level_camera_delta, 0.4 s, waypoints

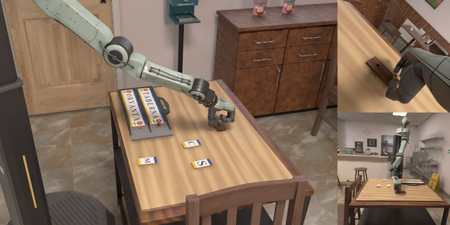R 239 911 1391, 6 100 3, 87 -7 49, 15, tips 22 33 129, 23 80 131, 8 52 90, -13 49 80. Base. Camera 944, 1 52 85, 100 -1 0

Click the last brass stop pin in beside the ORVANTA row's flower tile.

R500500500500500500495t500505500i501495500m500500500r500500500 B500500500
